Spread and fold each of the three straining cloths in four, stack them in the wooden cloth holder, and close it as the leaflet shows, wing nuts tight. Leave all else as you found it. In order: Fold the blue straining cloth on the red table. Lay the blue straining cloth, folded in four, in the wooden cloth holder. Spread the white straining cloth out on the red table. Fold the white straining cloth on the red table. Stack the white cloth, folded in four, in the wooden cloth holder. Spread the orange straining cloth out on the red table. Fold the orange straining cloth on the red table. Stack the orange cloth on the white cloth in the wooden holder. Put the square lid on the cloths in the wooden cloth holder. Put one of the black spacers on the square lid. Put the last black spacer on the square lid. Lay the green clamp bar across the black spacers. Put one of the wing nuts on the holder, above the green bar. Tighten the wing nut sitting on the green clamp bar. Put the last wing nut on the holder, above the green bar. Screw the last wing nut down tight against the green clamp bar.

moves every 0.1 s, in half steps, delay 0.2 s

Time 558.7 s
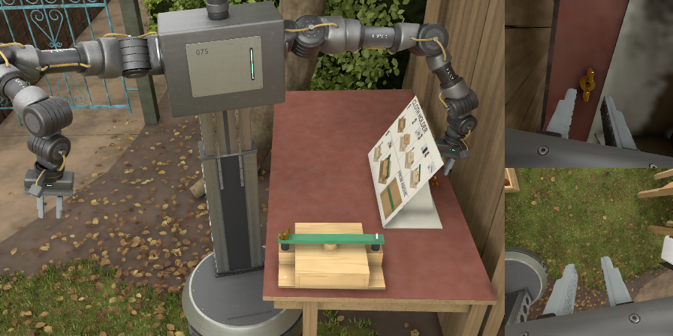C536 R358709498474596495405474481031e334621538 L653777612483599501402483507031e628656626

L497530497500498500500
L497534497
L496532499
L496528499
L497522500
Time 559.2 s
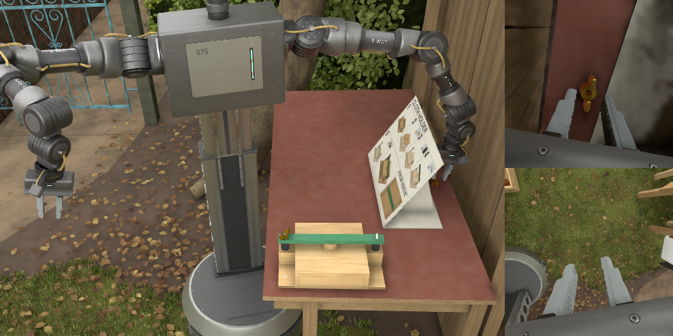C536 R358709498474596495405473481031e334621538 L652783611482598501402482506031e628661623

L497518500
L499512501500498500500
L497508500
hold
hold
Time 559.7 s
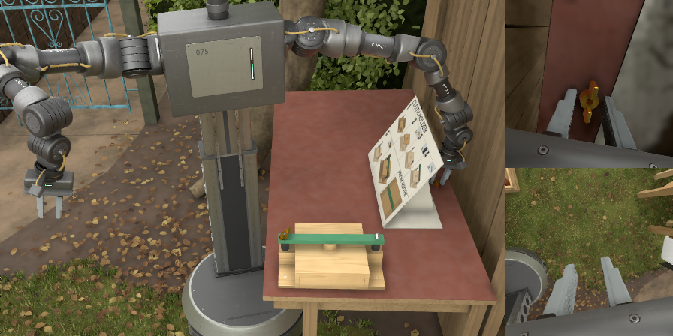C536 R358709498474596495405474481031e334621538 L652788611482598501402482505031e627666620

hold
L500500500500500500493
hold
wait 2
L500498500500500500476
hold
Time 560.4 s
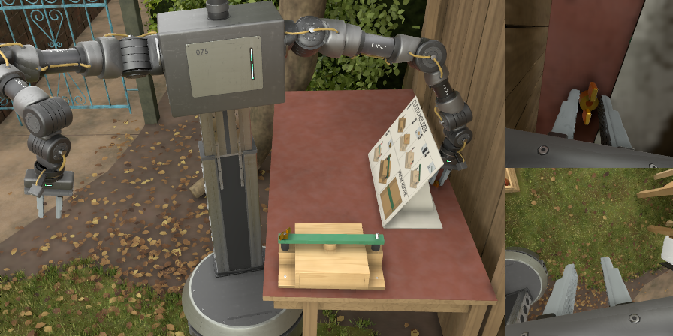C536 R358709498474596495405473481031e334621538 L651789611482598501402482505024e627666620

L500500500
hold
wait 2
L500498500
L501492501
L503484500
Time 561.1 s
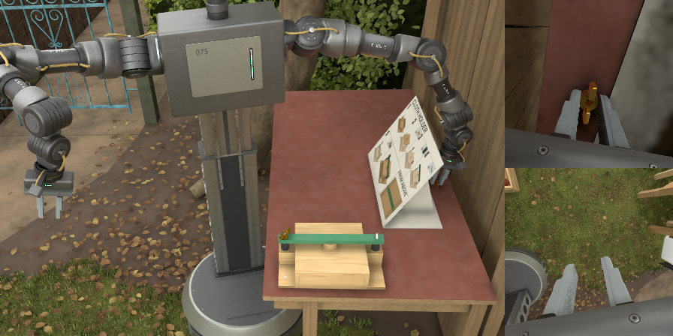C536 R357709498474596495405474481031e334621538 L651788611482598501402482505021e627666620

L503476500
L504468498
L503464497
L504460493
L505458489
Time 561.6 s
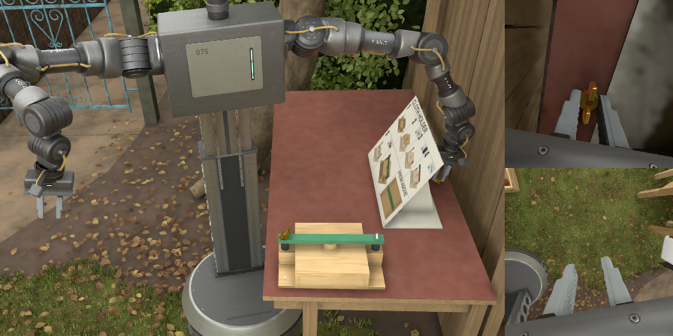C536 R358709498474596495405473481031e334621538 L652783611482598501402482505021e628662622

L505462489
L501472490
L501486496
hold
hold
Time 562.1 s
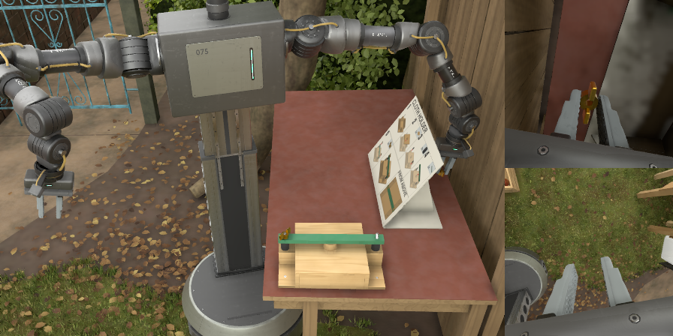C536 R358709498474596495405473481031e334621538 L653774609482598501402482505021e628655626

L500500500
hold
L500496492
L499494477
L498492459
L497490445
L497490434501500499500
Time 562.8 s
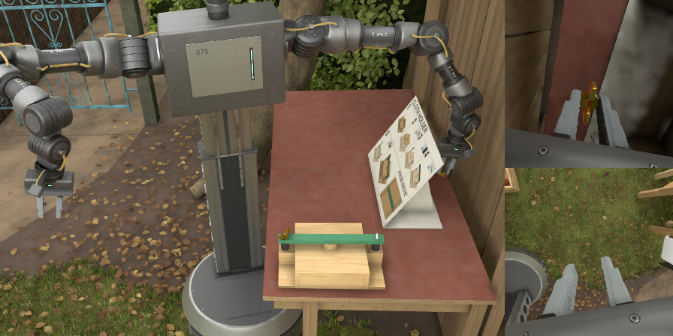C536 R358709498474596495405473481031e334621538 L653773606482598501402482505021e628655626

L498492429e499508460
L497492425500500497500e500508456
L498492421e497510453
L498496424500500497500e496512449
L498496418498500496500
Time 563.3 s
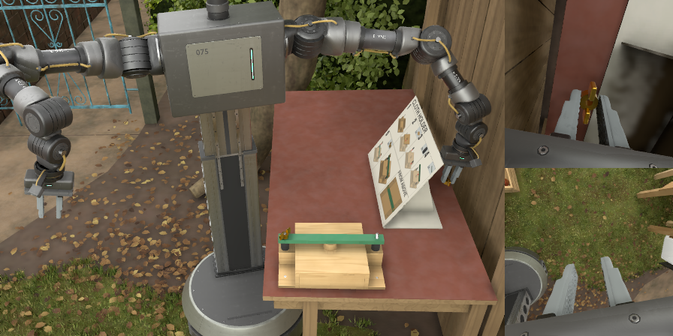C536 R358709498474596495405473481031e334621538 L653771589483599501401483505021e628657617

L498496418500500494500
L495496418500500494500
L496496417
L496494417498500496500
L495496415500500494500
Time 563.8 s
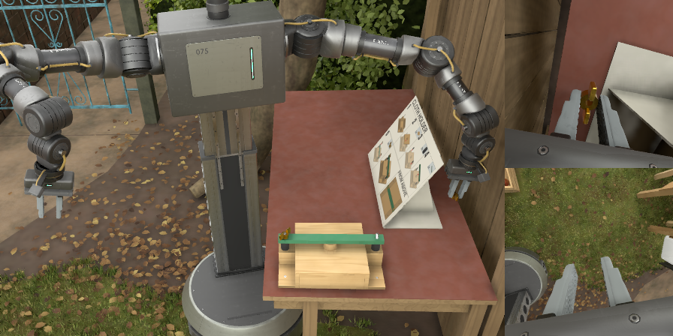C536 R358709498474596495405473481031e334621538 L652770569487599501401487505021e627661603

L495496418500500494500
L495496418
L495494421498500496500
L492494421500500494500
L491492422500500494500
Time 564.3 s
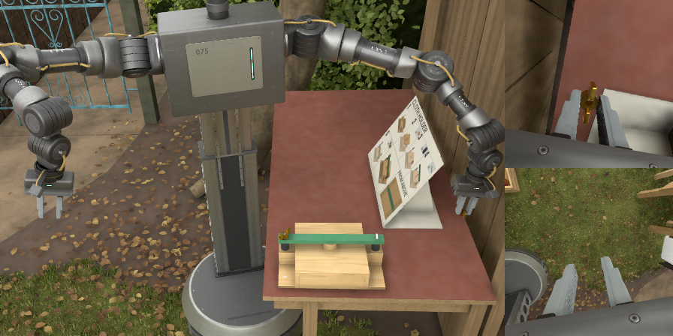C536 R358709498474596495405473481031e334621538 L651769547490600500401490505021e621665585

L481488421501500496500
L468482420501496496500e460498435
L457478423500494494500
L449476435498492496500
L442474453499492499500
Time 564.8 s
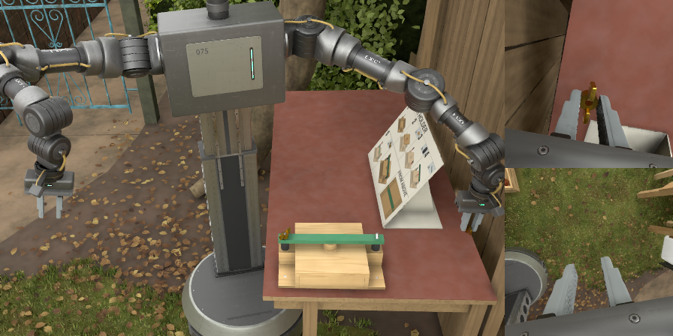C536 R358709498474596495405473481031e334621538 L647766526494600501400494504021e611668566

L439474475500490500500
L432472490501486501500
L422470498500482503500
L411466501497478503500
L402466504497476503500e523482533
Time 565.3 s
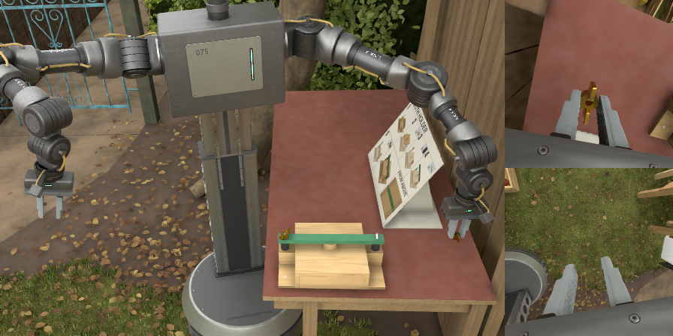C536 R358709498474596495405473481031e334621538 L631760516497600500400497494021e612662566

L401472505499476504500e513486518
L404478505500474506500
L411484506500476506500
L417490506499478504500
L422494506499480504500
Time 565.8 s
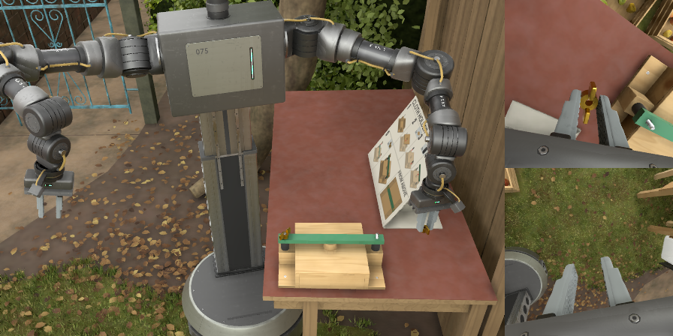C536 R357709498474596495405474481031e334621538 L607752516495600497404494474021e617659573

L427496510500480503500
L430496510500482503500
L431496512500482503500
L444496510500484503500
L458500510500488503500
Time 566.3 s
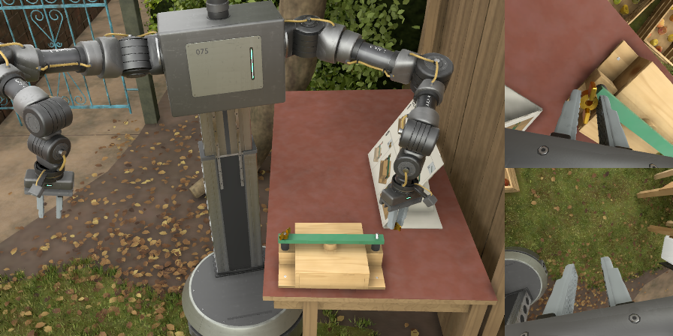C536 R358709498474596495405473481031e334621538 L587750518493600496410492456021e617661573

L475500506e497500494
Le500494497
hold
L500500500
hold
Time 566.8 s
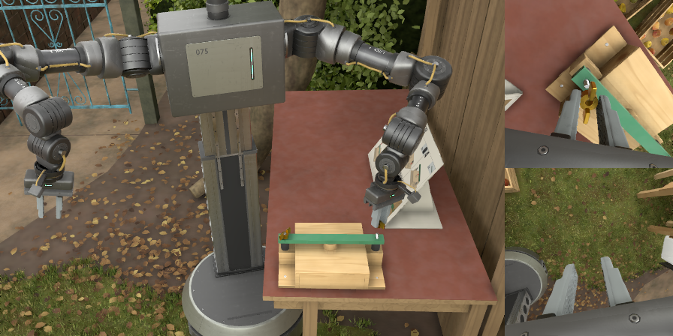C536 R358709498474596495405473481031e334621538 L578750520492600495415490449021e616662571

hold
L500504500500498500500
L500510500
L500516500500500500500
L500518500
L500520500
